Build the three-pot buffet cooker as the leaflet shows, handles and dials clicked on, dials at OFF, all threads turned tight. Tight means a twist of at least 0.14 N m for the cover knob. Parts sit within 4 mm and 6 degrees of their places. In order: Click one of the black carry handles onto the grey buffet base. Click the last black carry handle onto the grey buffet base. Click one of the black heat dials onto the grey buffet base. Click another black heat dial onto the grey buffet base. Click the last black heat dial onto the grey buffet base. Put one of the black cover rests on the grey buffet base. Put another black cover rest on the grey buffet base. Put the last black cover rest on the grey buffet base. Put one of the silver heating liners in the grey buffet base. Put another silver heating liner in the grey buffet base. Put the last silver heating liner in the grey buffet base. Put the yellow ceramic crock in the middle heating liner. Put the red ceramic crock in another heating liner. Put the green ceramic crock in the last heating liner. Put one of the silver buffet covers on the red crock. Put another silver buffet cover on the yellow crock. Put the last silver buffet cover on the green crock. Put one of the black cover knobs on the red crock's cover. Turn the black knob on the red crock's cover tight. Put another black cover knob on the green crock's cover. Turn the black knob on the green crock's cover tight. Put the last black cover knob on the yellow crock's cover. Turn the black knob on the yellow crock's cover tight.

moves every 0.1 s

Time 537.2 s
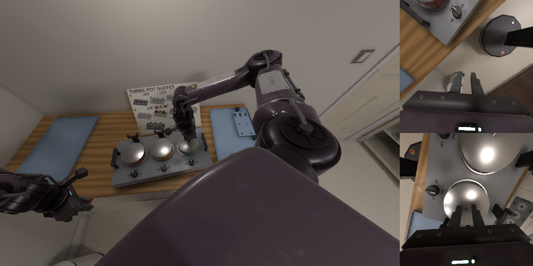C555 R485656341500600500443500582023e552555344 L399637262500600500575500433020e384540195 E455555

R501490499
R502481497
R507480487500498500500
R514485475500496500500
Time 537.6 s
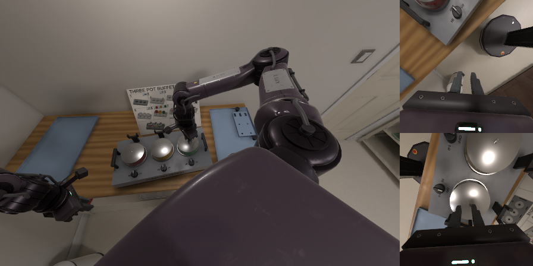C555 R487649337500600500441500581023e555553343 L400637262500600500575500433020e384540194 E455555

R522494462500493500500e513498496
R529503453500491500500e514500495
R535513450500490500500
R537521452500489500500
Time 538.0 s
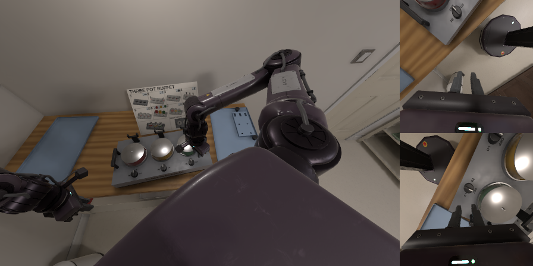C555 R501652318500600500430500572023e563553341 L399637262500600500575500433020e384540195 E455555

R539526455500489500500
R541529459500489500500
R545529463500489500500
R549528467500488500527
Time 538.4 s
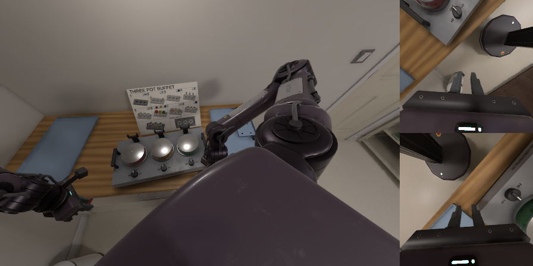C555 R520666300500600500419500558023e574558336 L399637262500600500575500433020e384540195 E455555

R553524472499487500500
R557519478499487501500
R561511487500486501500
R564504495501486500500e534461466 Le500500501
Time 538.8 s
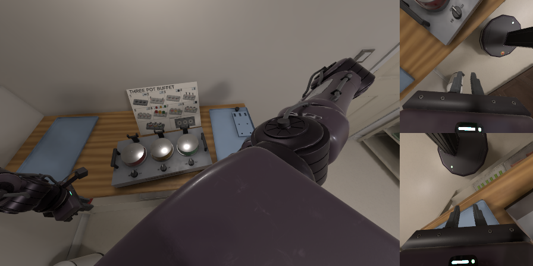C555 R545673292501600500409501541038e592551322 L399637262500600500575500433020e383541195 E455555

R563496502500486501500e521456470
R562491509500486501500e516453470
R560489516501488500500e511458470
R559489519500489500500e505464475
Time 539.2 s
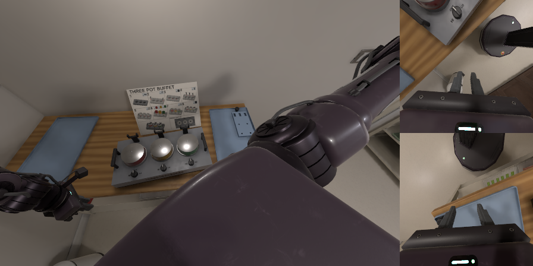C555 R573669298500600500402500522050e600531309 L399637262500600500575500433020e383541195 E455555

R556494520500489500500e501476485
R550501521500490500500e499489496
R541507519500493500500e499502503
R530511516500495500500e499509507
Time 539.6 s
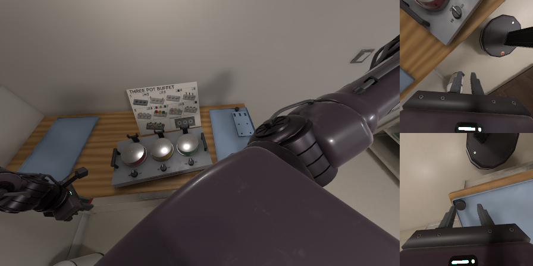C555 R594671307500600500400500509050e600525305 L399638262500600500575500433020e383541195 E455555

R518513510500496500500e499513509
R509512503e500513507
R503507500
R501502499501500500500
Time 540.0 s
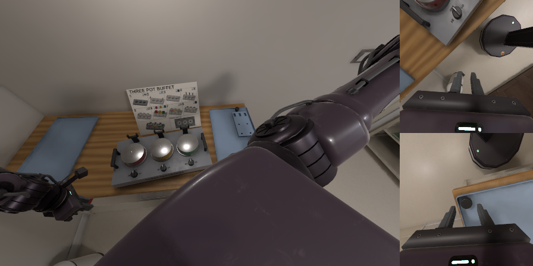C555 R597675309500600500400500506050e600530308 L399637262500600500575500433020e383541195 E455555

hold
hold
hold
hold
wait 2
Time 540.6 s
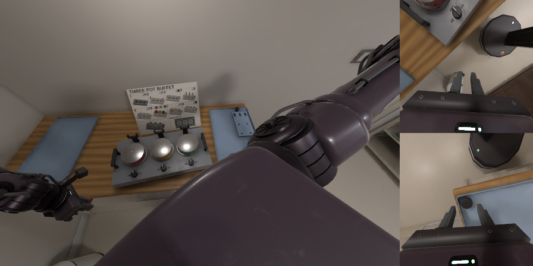C555 R597675309500600500400500506050e600530308 L399638262500600500575500433020e383541195 E455555

R499507498
R499514498
R499515499e493516516
R500512499e492513516
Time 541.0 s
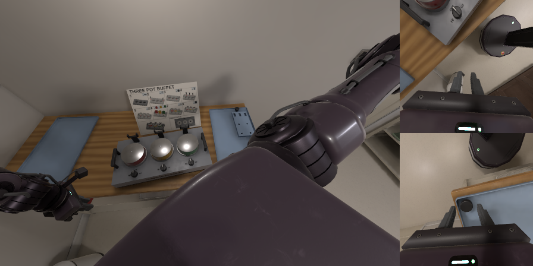C555 R597680309500600500400500506050e598535313 L399637262500600500575500433020e383541195 E455555

R500509498
R500506499
R500503498
hold
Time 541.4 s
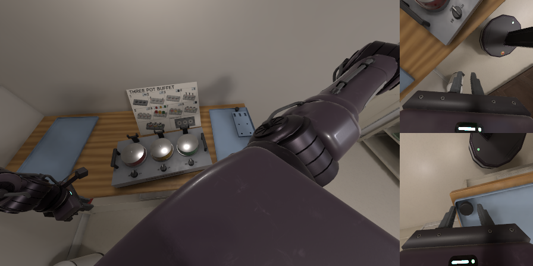C555 R597683309500600500400500506050e597538316 L399638262500600500575500433020e383541195 E455555

hold
R500499499500499500460
R500500499500499500460
R500500499500500500460
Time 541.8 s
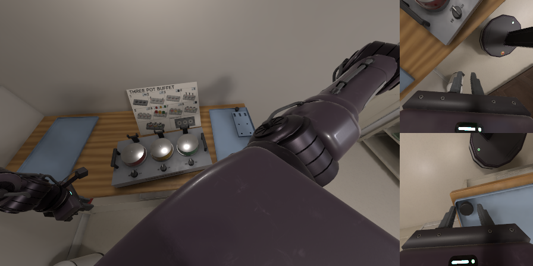C555 R597683309500600500400500505049e597538316 L399638262500600500575500433020e383541195 E455555

R500499499500501500460
R500499499500500500465
hold
R500498498
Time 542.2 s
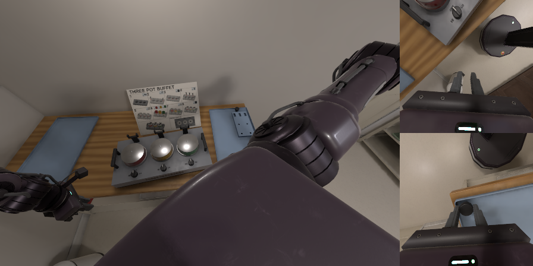C555 R597683309500600500400500505031e597538316 L399638262500600500575500433020e383541195 E455555

R500491498
R500483499
R499478498
R500476498
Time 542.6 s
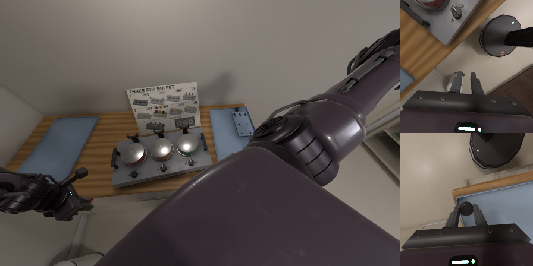C555 R597676309500600500400500505031e598532312 L399638262500600500575500433020e383541195 E455555

R500480499
R500487499
R500494499
hold
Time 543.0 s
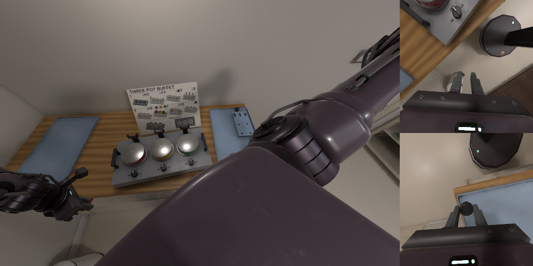C555 R597671309500600500400500505031e598526309 L399638262500600500575500433020e383541195 E455555

hold
R500499498
R499498499
R495497507501498500500
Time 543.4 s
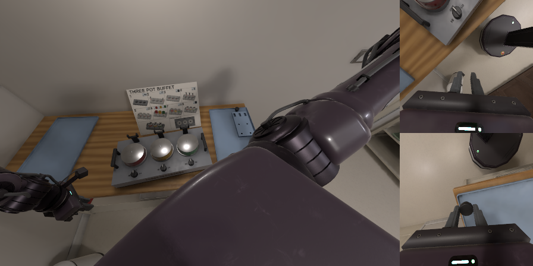C555 R597671310500600500400500505031e598525309 L399638262500600500575500433020e383541195 E455555

R489495516500496500500
R480493528500493500500
R472492538500490500500
R467492545500488500500
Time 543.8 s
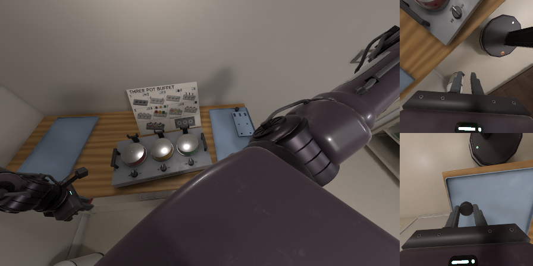C555 R587668324500600500400500492031e598524309 L399638262500600500575500433020e383541195 E455555

R464493548500487500500
R461495547500486500500
R460497546500486500500e497525515
R458499546501485500500e494530518
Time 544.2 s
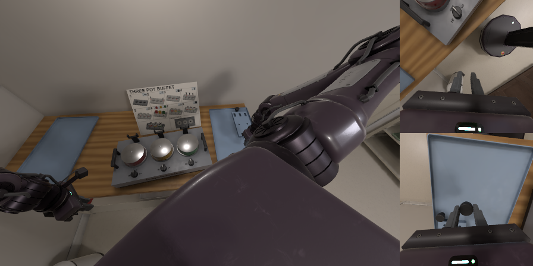C555 R569666346500600500404499471031e597531314 L399638262500600500575500433020e383541195 E455555

R456501545501484500500e490535521
R454501541500484499500
R451500539500483499500
R449498535501483500500
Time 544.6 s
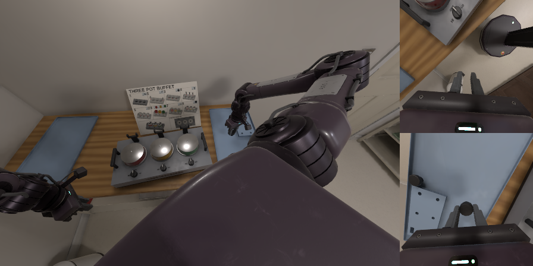C555 R548666365500600500415500447031e591547324 L399637262500600500575500433020e383540194 E455555

R447495531501482500500
R446489526500482500500e467532522
R444484522500482500500
R443480517501481500500
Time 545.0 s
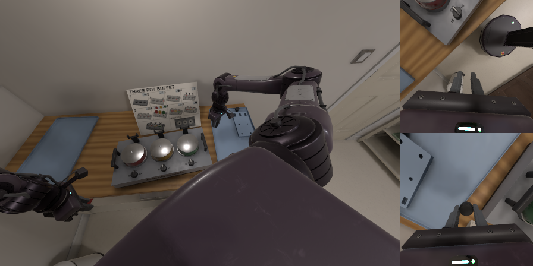C555 R523662377500600500434500425031e578561332 L399638262500600500575500433020e384541194 E455555

R443478510501481500500
R443474505501481500500
R443473500500482500500e455501517
R443474495500482500500e453490517
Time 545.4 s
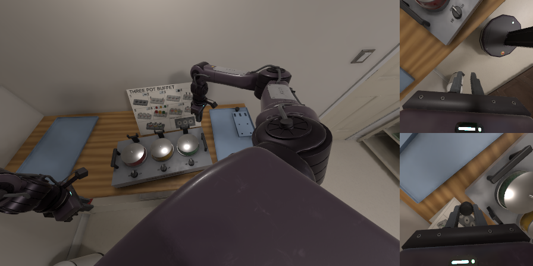C556 R497650379500600500458500409031e561565340 L399637261500600500575500433020e384541194 E455555

R442475491500482500500e451481515
R443477485500482500500e450477512
R444479481501482500500e450474508
R444482475501483500500e450476503
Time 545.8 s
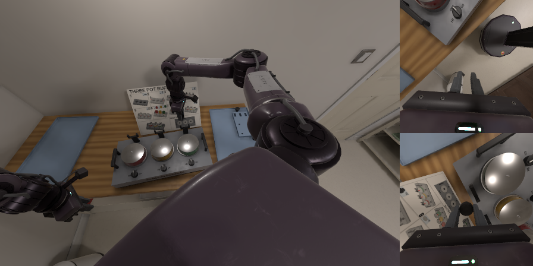C556 R472641372500600500485500401031e541555345 L400637261500600500575500433020e384541194 E455555

R445485471500484500500e448476498
R447489468500484500500e447474493
R448491466500484500500e446474488
R450494463500484500500e448484484
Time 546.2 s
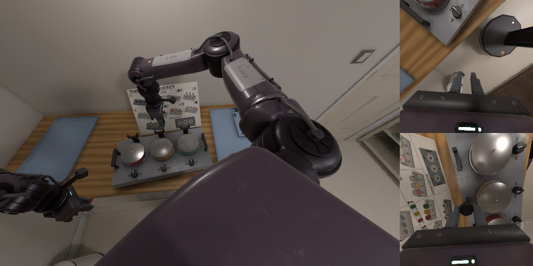C555 R448637358501600500510500401031e519543342 L400637261500600500575500433020e384541194 E455555

R451497461500485501500
R453500458500486501500
R455502457500486500500
R458504460500487500500
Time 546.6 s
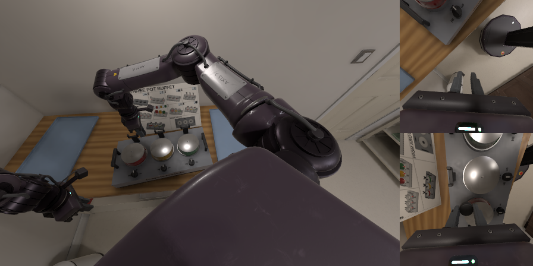C555 R426637340501600500532500405031e499543333 L400637261500600500575500433020e384541194 E455555

R463506463500489501500
R471509468500491501500
R478510475500493500500
R487511484500496500500
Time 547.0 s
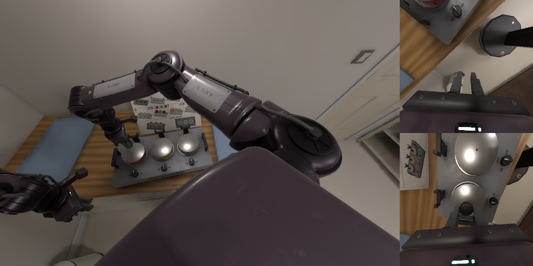C555 R414642327501600500544500410031e485547322 L400637262500600500575500433020e385541195 E455555

R495509492500498501500
R500505498
R502502499
hold
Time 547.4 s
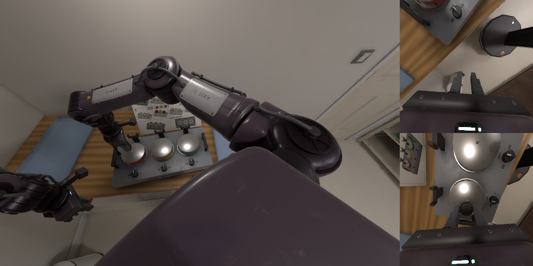C555 R412644326500600500545500411031e483549320 L400637262500600500575500433020e385541195 E455555

hold
hold
hold
R503498501
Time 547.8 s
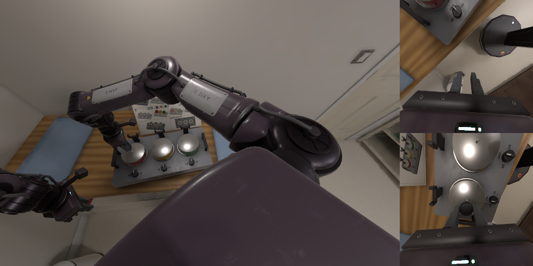C555 R412644326500600500545500411031e483549320 L400637262500600500575500433020e385541195 E455555

R504498501
hold
hold
hold
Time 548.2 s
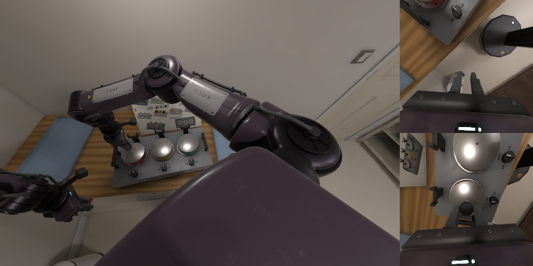C555 R413644326500600500545500411031e483548320 L400637262500600500575500433020e385541195 E455555

R502506498
R502512498
R503512499
R503509500
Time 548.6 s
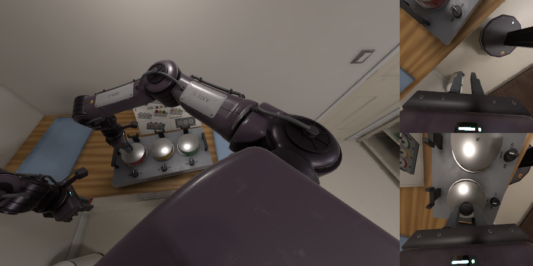C555 R413648326500600500545500411031e482551320 L400637262500600500575500433020e385541195 E455555

R503508500
R502506499
R502503499
hold
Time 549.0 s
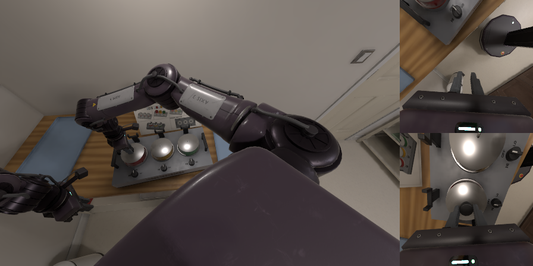C555 R413651326500600500545500411031e482553319 L400637262500600500575500433020e385541195 E455555

hold
R503500500
R503501500500503500500
R502501500500515500500
R502501500501529500500
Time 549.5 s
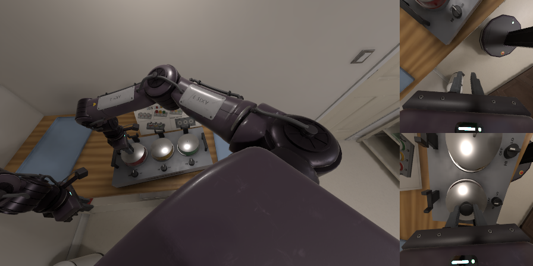C555 R413651326500600500536500407031e482553319 L400637262500600500575500433020e385541195 E455555

R502502500501541500500
R502502500500550500500
R503502500500554500500e498509497
R503502499501555500500
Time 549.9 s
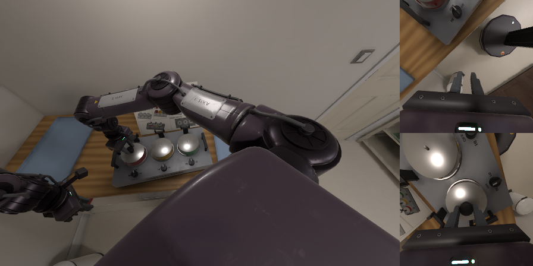C555 R412651326500600499465500406031e482557319 L400637262500600500575500433020e384541195 E455555

R502502499501555500500e498504496
R503502500500555500500e495501496
R502502499500555500500
R502502499500555500500e496504496
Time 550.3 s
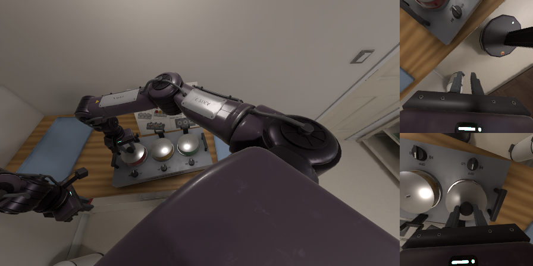C555 R412651326500600500407500464031e483559319 L400638262500600500575500433020e384541195 E455555

R502502500500554500500e496500496
R502502499500555500500
R502502499500555500500e497504496
R502502500500555500500e495500495
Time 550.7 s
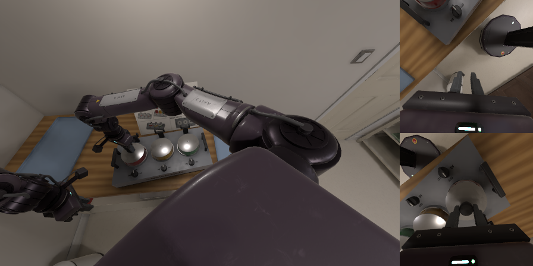C555 R412651326500600500411500545031e483559320 L400638262500600500575500433020e384541195 E455555

R502502500500555500500e497501496
R502502500500554500500
R502502500500554500500e498504496
R502502500500555500500e496500495
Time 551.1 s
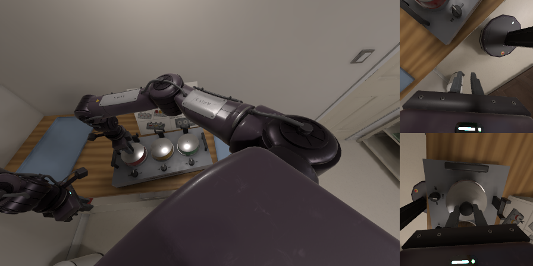C555 R412651326500600500473500596031e483558320 L400637262500600500575500433020e384541195 E455555

R502502500500555500500e497501495
R502502500500555500500e496502495
R502502500500554500500e498502496
R502502500500551501500
